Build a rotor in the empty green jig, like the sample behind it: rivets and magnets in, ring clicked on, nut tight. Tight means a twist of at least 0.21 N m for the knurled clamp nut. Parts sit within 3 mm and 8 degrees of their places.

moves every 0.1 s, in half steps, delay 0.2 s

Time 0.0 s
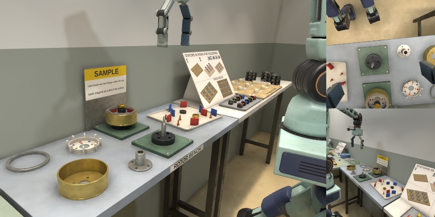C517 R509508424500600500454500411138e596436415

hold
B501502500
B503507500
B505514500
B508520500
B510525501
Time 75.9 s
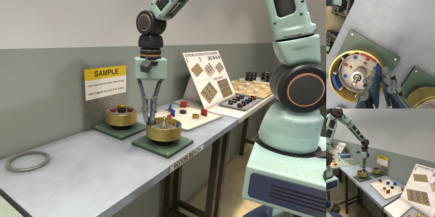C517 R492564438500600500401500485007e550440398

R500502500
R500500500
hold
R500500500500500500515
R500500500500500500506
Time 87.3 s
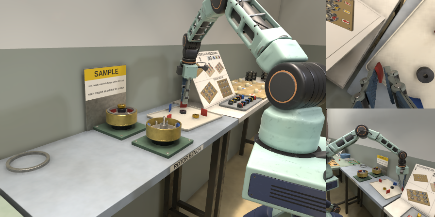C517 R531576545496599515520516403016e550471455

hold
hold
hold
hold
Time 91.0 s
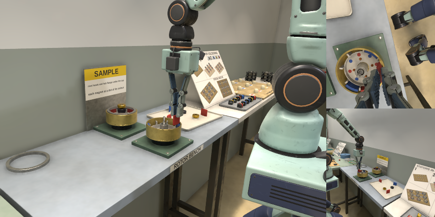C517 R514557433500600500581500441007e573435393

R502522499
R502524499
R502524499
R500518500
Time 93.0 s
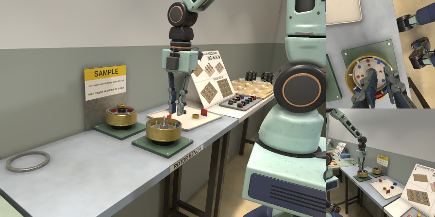C517 R514556443499600500582501443017e570436395

R489518626502494499500
R487526623503492501500
R489534619503492501500
R491546606503494501500
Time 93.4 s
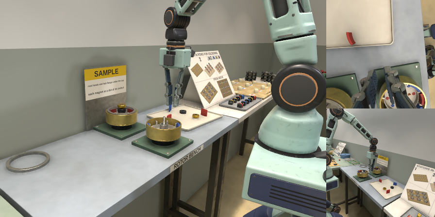C517 R512558469500600499585499447017e554440406

R493554584503496501500
R496550548
R496540519
R498520501
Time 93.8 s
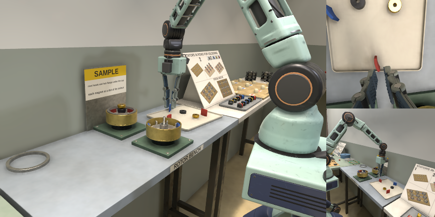C517 R511570491500600499587499451017e541452424

hold
R499500498
hold
R500502500
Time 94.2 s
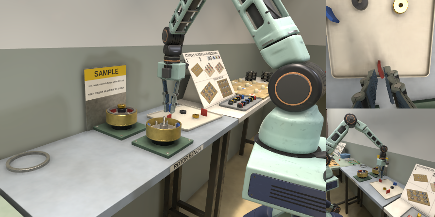C517 R511572491500600500587500451017e540452425

R498510501500498500500
R498520501
R498522501
R500516500500500500483
R500508500
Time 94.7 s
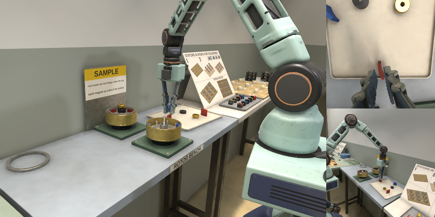C517 R511574491500600500588500452017e539453426

R500504500
hold
hold
hold
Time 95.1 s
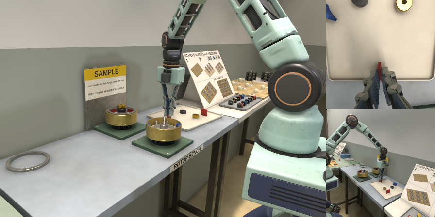C517 R511577491500600500588500452007e539454427

hold
R500484500500506500500
R501464494500518500500e503486479
R502440477500544500500e509474456
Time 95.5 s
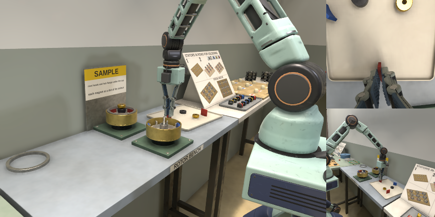C517 R511577491500600500588500452007e539454427

R501426458500570500500
R504430440500586500500
R503446428497594499500
R503462424497594499500
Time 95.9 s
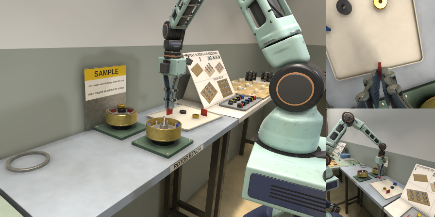C517 R511565487499600500568501427007e541449418

R504470421499596498500
R505476416499598498500
R505482413497592499500
R505492416497578499500
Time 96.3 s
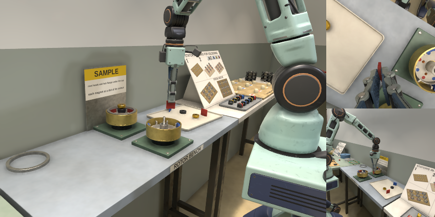C517 R511555470500600501504501400007e549441404

R505502423497562499500
R502514451500540500500
R502522482500518500500
R501516497
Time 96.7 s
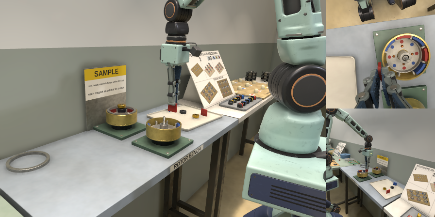C517 R512553452500600500447500415007e561437396

R500506500
hold
R500500500
R500500500498500501500
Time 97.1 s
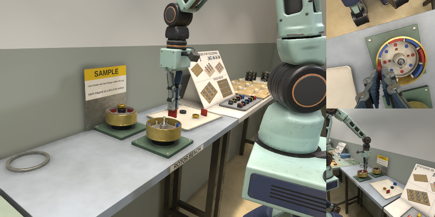C517 R512556450500600500440500420007e561437395

R500506500496504505500
R501514502495508508500
R504520502497508507500
R503522501
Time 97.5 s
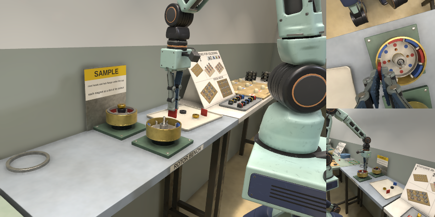C517 R512557450498600499439498420007e561437396

R500522500
R501522502
R501518502
R500516500
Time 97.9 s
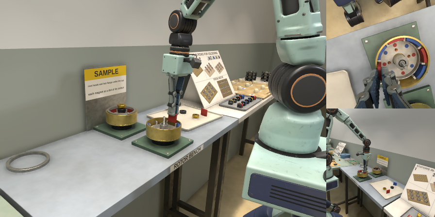C517 R512562450495600498437495423007e558438397

hold
hold
R500498500
R500488500
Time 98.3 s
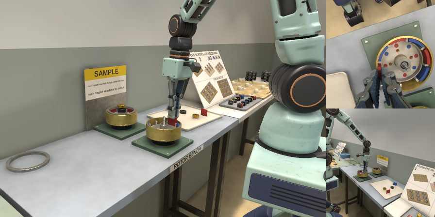C517 R512564450495600497437495423007e556438397

R500474500
R500466500
R500470500
R500478500
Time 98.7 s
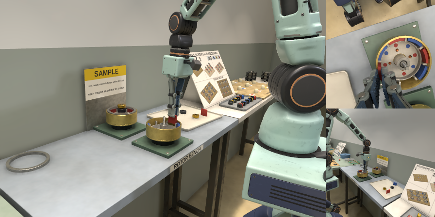C517 R513561450495600498437495423007e559438397

hold
hold
R500500500
hold
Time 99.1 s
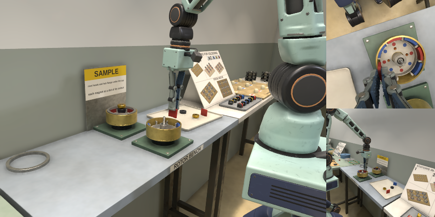C517 R513557450495600498437495423007e562437396

R498500501502502499500
R492502503501510494500
R489504505503514491500
R492508503503510493500
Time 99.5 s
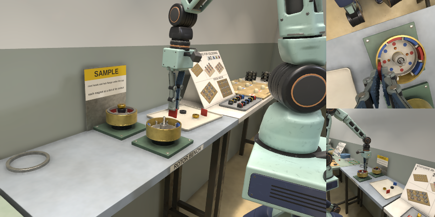C517 R512557450496600498436496424007e562437396

R498512501
R503516501e483504497
R501520502
R500526500
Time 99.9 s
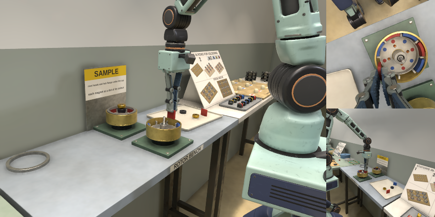C517 R511559451500600500431500428007e557438395

R500534500
R502534496497502499500
R501534497
hold
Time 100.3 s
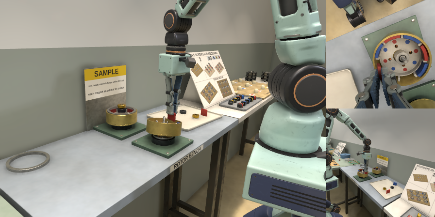C517 R511561451499600501431500428007e555438395

hold
hold
hold
hold
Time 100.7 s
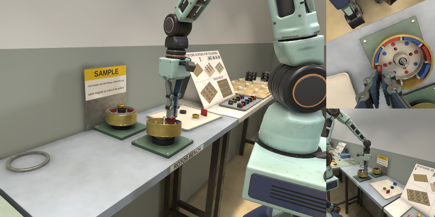C517 R511564450499600499431499428007e553439396

R499500503
R499490503
R501474504
R501462509
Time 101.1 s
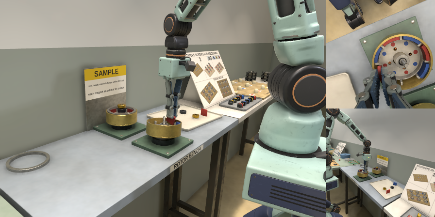C517 R511563450500600498431499428007e554439396

R501464509
R498474501
R499488498
hold
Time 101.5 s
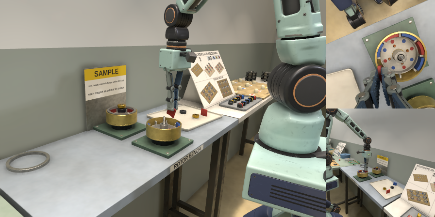C517 R511556451499600500430499428007e558438395

R500500500
hold
R500502500
R502512499
R501522497502498499500
R499526498
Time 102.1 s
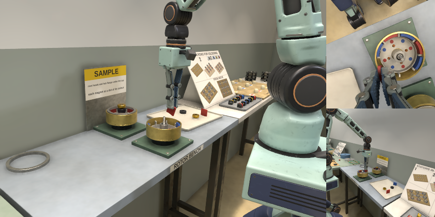C517 R511556451499600500430499428007e559437395

R500524500
R501524502
R501526502
R503528505
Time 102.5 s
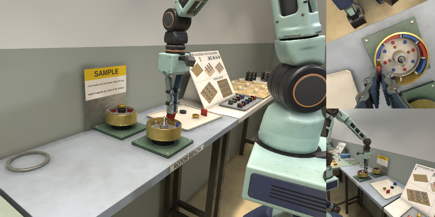C517 R511560451500600500431500428007e556438395

R503520508
R502516506502502499500
hold
hold
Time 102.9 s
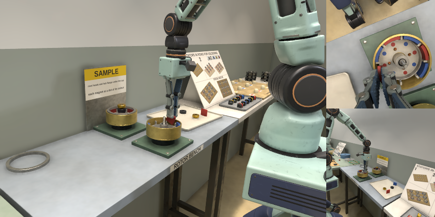C517 R511563450499600500431499427007e554439396

R500504507501502497500
R500494507
R500476507
R500462507
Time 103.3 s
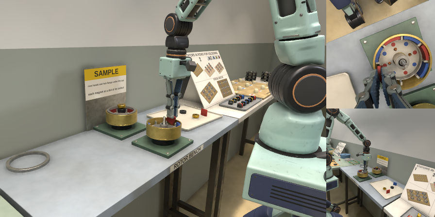C517 R512563450499600499431499428007e554439396

R501462509
R500474500
R499486498
hold
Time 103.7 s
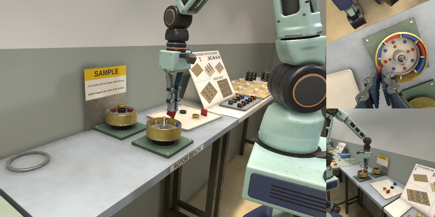C517 R512557451500600500430500428007e559438395

hold
hold
R498512501
R497524502
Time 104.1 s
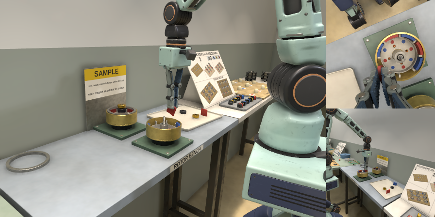C517 R512555451500600500431500428007e560437395

R497526502500498500500
R498524501
R500522500
R501526502
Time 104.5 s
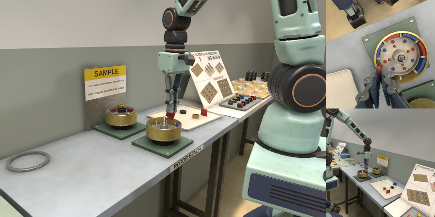C517 R511560451500600500431500428007e556438396

R501532502499502498500
R502532499
hold
hold
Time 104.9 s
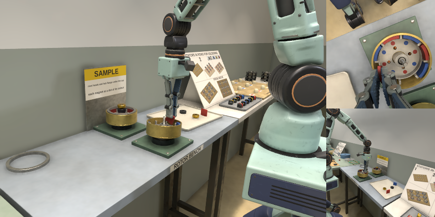C517 R511563451499600499431499428007e553439396

R501504504
R502492506
R502476506
R503464508
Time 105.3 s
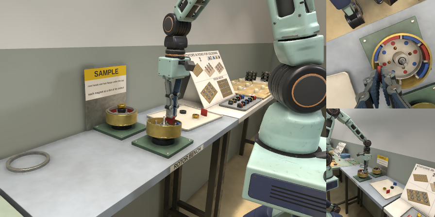C517 R511563450500600499431499428007e553439396

R502462511
R498474501
R499486498
hold
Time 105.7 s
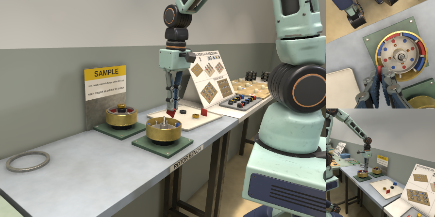C517 R511557451500600500431499428007e558438396

R500500500
hold
R500502500
R499512498500498500500
R496522498
R496526498
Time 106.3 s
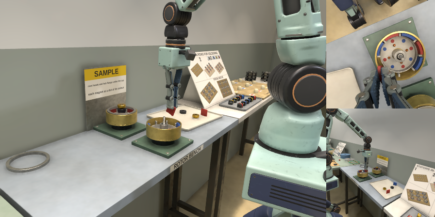C517 R511556451500600500431500428007e558438395

R499524498
R501524502
R502524503e479506497
R505526504502502499500
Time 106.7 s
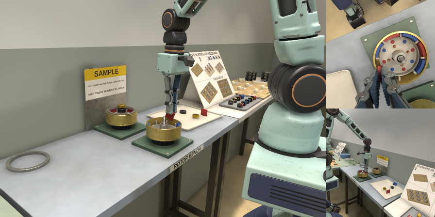C517 R510561451500600499431499427007e555439396

R504526499501504497500
R501516504
hold
hold
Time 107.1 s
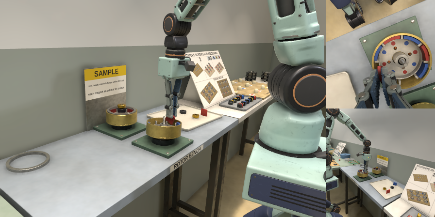C517 R511563450499600500431499428007e553439396

hold
R501506504
R501494504
R501478504
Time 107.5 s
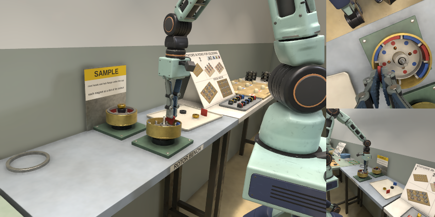C517 R511563450499600500430499428007e553439396

R501462504
R501462509
R500474500
R500488500
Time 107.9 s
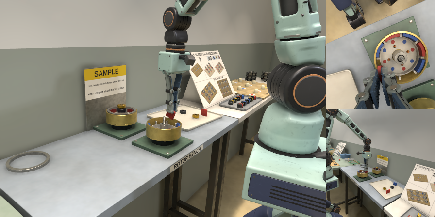C517 R511558451500600500430500429007e556438395

R500496500
hold
hold
R499510503500498500500
R501522504500496500500
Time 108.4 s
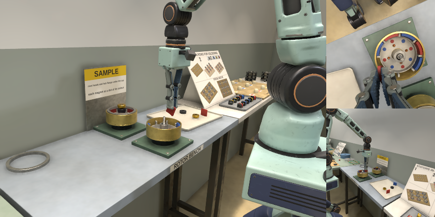C517 R511556451500600500430500429007e559438395

R501526502500496500500
R500524500
R501522502
R502526503
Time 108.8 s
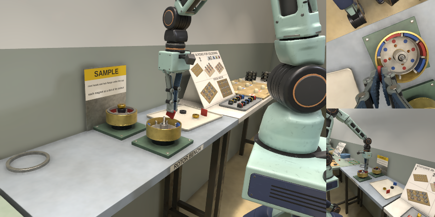C517 R511560451500600500432500427007e555439395

R503530505499502498500
R503530498498504497500
hold
R503510505
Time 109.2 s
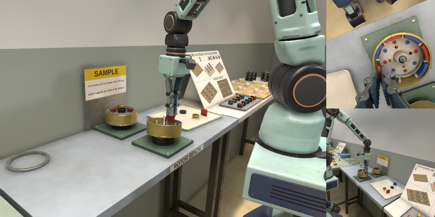C517 R511564451499600499432498427007e553439396

hold
hold
R502500506
R502490506
R502474506
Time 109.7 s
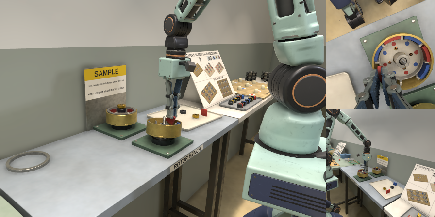C517 R511564451499600499431498428007e553439396

R501462509
R502462511
R499474503
R500486500
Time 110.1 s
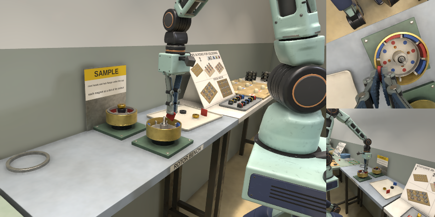C517 R512559451500600499431499428007e556438395

hold
hold
hold
R498512497
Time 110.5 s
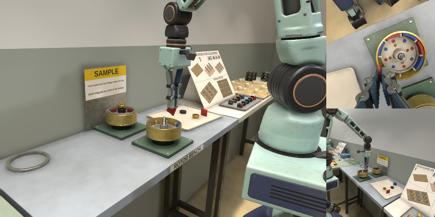C517 R512555452500600500430500428007e559438395

R497524495500496500500
R498526497
R502524499
R501522502
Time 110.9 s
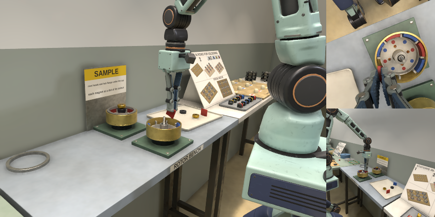C517 R511559451500600499432500427007e557438395

R501524502
R503530501500504500500
R503526505502506499500
R503514505502506499500
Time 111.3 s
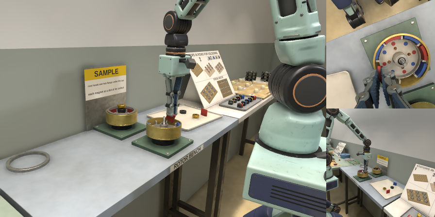C517 R511563450499600499432499427007e554439396

hold
hold
R502504506
R502492506
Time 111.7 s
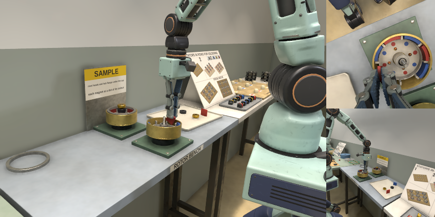C517 R511564450499600499430499428007e554439396

R502476506
R502462506
R503462508
R501474502
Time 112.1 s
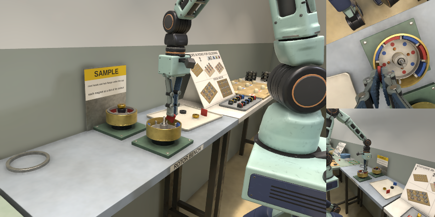C517 R511560451500600499430500429007e555439396

R498486501
hold
R500500500
hold
